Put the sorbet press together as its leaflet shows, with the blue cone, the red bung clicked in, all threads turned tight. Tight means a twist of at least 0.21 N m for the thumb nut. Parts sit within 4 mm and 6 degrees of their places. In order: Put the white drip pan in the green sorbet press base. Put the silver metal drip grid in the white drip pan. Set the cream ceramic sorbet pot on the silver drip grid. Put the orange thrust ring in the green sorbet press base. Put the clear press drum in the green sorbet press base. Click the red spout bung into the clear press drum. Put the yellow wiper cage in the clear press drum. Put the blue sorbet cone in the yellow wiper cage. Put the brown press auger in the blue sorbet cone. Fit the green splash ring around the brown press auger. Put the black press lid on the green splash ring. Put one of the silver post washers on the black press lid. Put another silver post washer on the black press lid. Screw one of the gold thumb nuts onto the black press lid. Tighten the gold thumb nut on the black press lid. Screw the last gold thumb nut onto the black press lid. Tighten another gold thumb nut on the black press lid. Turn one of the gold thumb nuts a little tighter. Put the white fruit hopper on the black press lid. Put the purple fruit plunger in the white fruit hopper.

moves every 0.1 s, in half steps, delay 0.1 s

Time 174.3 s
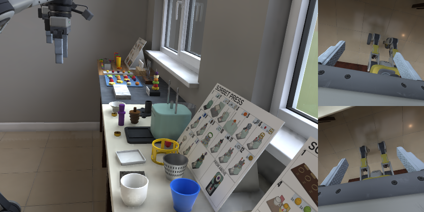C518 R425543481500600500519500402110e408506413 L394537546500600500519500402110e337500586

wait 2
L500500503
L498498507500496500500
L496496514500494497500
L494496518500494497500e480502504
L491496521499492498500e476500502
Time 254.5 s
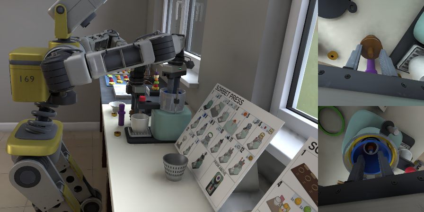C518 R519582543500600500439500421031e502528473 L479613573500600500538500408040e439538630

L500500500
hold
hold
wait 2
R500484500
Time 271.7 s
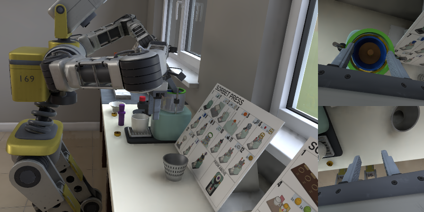C518 R501586482500600500529500404047e492534410 L521577542555582512521500402073e465517602

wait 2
L500502500500500500490
L500502500500500500490
L500500500500500500490
L500498500500500500493
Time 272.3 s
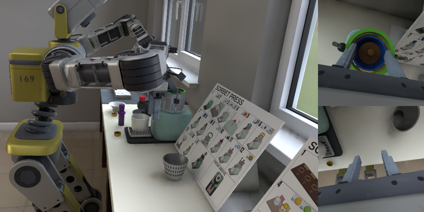C518 R501586482500600500529500404047e492534410 L520577542555582512521500402063e465517602

hold
hold
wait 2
L500484500
L500466503
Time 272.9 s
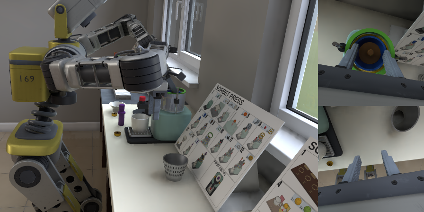C518 R501586482500600500529500404047e492534410 L520577542555582512521500402056e465517602

L493446516498500504500e473476515
L486436536498500510506
L476458565496500517500
L465490589495500522500
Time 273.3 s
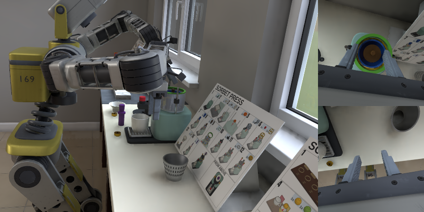C518 R501586482500600500529500404047e492534410 L520568545554584512521500402056e459513605

L461508600494500524500
L462516597494500524500e438528560
L462530595496500524500e443530550
L464542591496500524500e448534544
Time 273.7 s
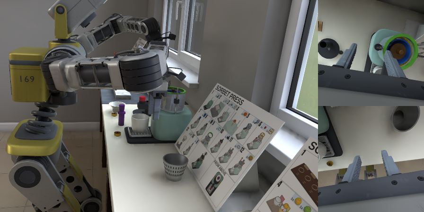C518 R501586482500600500529500404047e492534410 L511566567537592507521499402062e446519620

L466554584495500522500
L467560579497500521500
L469568575495500519500
L471574571497498518500
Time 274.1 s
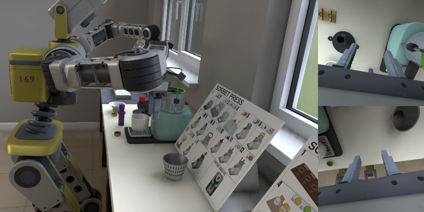C518 R501586482500600500529500404047e492534410 L504577586521598504521500402062e435527629

L473578570497498518500
L473576567496500517500
L474574566497500515500
L475570560499500514500
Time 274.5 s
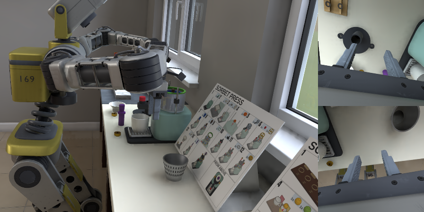C518 R501586482500600500529500404047e492534410 L497594602508600501521499402062e428536633

L484556540498500510500e494510502
L493540516
L500518503
L500506500501500502500
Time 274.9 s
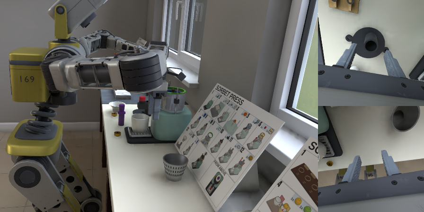C518 R501586482500600500529500404047e492534410 L494607611500600499521499402062e426540634

hold
L500500500
hold
hold
L500510500
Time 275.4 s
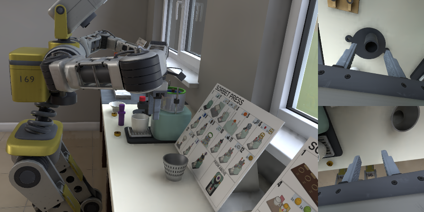C518 R501585482500600500529500404047e492534410 L494608611500600500521500402062e427540634

L500522500
L500536500
L500544500
L503540500502500499500
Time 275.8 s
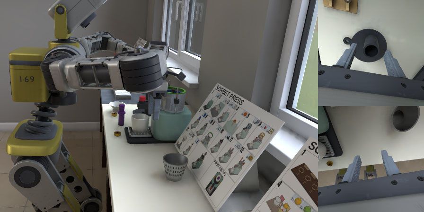C518 R501585482500600500529500404047e492534410 L494612611500600500521500402062e427541634

L503528500
L500514500
hold
hold
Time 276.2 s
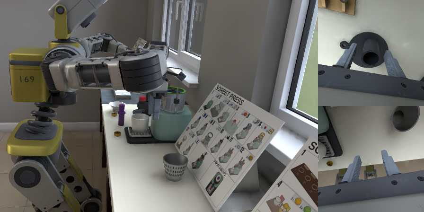C518 R501586482500600500529500404047e492534410 L494619611500600500521500402062e429543634

L500500500500500500463
hold
hold
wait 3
L499484498
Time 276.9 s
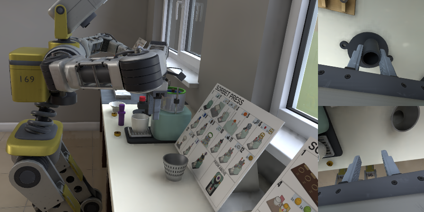C518 R501586482500600500529500404047e492534410 L494619611500600500521500402035e429543634

L499464496
L499438477499498498500
L501420457
L500412448500498500500e512466493
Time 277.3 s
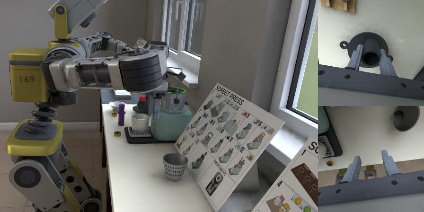C518 R501586482500600500529500404047e492534410 L494611609501600500522500402035e427541634

L499412443
L498412442500498503500
L498412442498496501500
L502412441
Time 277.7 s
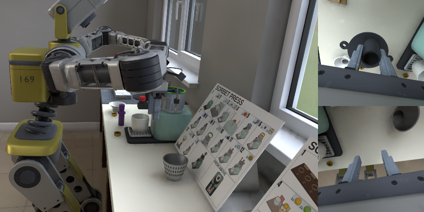C518 R501586482500600500529500404047e492534410 L494592597500600500523500403035e431534632

L504412439500498500500e532452476
L510416437
L517422433500496500500
L528430427
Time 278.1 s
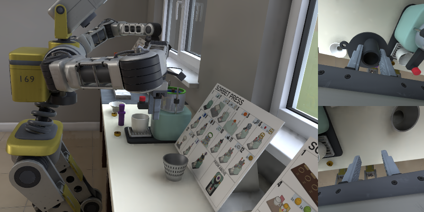C518 R501585482500600500529500404047e492534410 L494572583500600500525500403035e437524627

L538436424500498500500
L551452424500496500500e562458437
L561468423e564466430
L570482425500496500500e566480423
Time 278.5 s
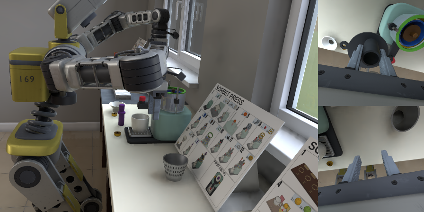C518 R501585482500600500529500404047e492534410 L503558567500600500528500404035e450515615

L576494429500496500500e565492419
L578500432499496498500e561498417
L572502437499496498500
L549510459
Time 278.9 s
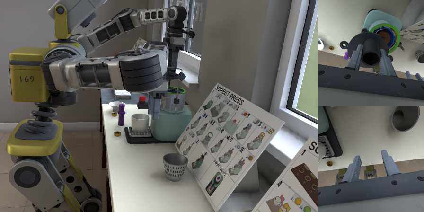C518 R501586482500600500529500404047e492534410 L519556550499600500531500405035e465512597

L526518481
L509514495
hold
L500500500
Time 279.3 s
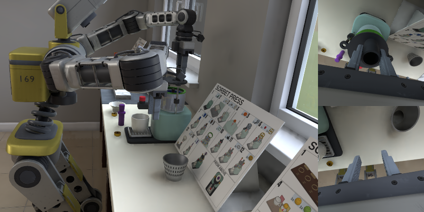C518 R501586482500600500529500404047e492534410 L526559544500600500532500405035e470514589

hold
hold
L501508502
L501516502
L501518502
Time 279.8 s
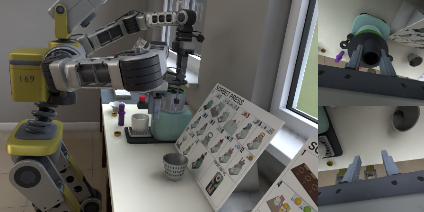C518 R501586482500600500529500404047e492534410 L526559544500600500532500405035e470514589

L500516500
L500510500
hold
hold
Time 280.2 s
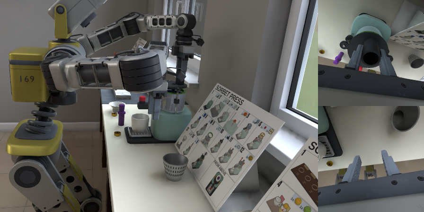C518 R501586482500600500529500404047e492534410 L526563544500600500532500405035e471516590

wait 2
L499510498502500499500
L499520498
L497522500
L500518500
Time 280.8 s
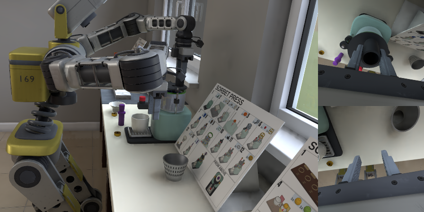C518 R501586482500600500529500404047e492534410 L526565544500600500532500405035e471516590

L500510500
hold
hold
hold
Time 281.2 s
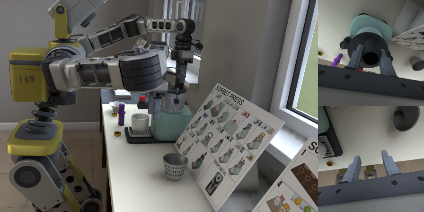C518 R501586482500600500529500404047e492534410 L526567544500600500532500405035e471517591

L500502500500500500513
hold
hold
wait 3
L500484500
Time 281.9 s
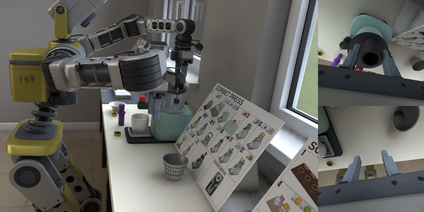C518 R501586482500600500529500404047e492534410 L526568544500600500532500405048e471518591

L500464503e494480492
L499440508e489472491
L497430521500500500477e485472497
L490464550
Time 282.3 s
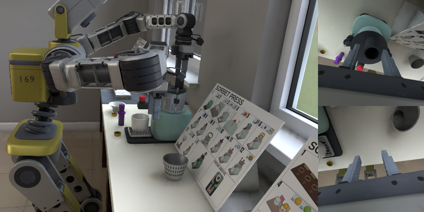C518 R501586482500600500529500404047e492534410 L526560545500600500532500405048e470514590

L486508580500502500500
L483536592
L483544592498504501500
L484546589e463524562
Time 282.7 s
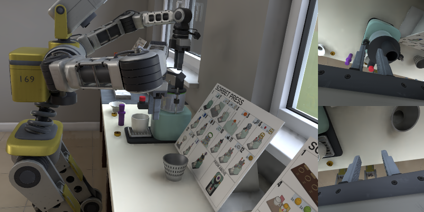C518 R501585482500600500529500404047e492534410 L523559560501600500531500405025e464515601

L484546589501502502500e463520555
L484546589501502502500e463526552
L484546589500502500500e460528549
L484546589500504500500
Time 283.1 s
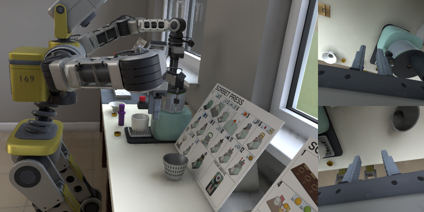C518 R501585482500600500529500404047e492534410 L519569580500600500529500404025e456521614

L482544588
L484546589
L484546589500502500500
L484546589500504500500
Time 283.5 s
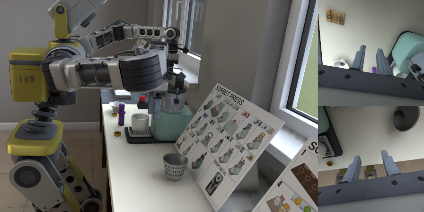C518 R501586482500600500529500404047e492534410 L516579600500600499527499404025e448528623

L484546587e473520520
L484552584502502499500
L486562577502502499500
L489576564
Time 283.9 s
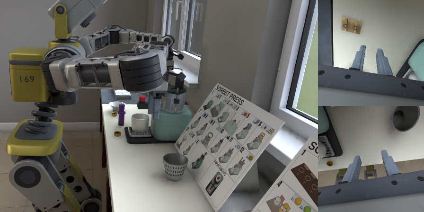C518 R501586482500600500529500404047e492534410 L513590619500600499525499403025e441533628

L491584552500502500500
L494588536
L497586521e507524499
L499566508
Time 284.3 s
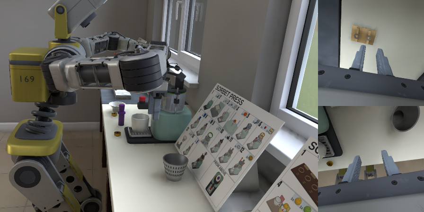C518 R501585482500600500529500404047e492534410 L511606631500600499524499403025e439541630

L500540503
L500520500
hold
hold
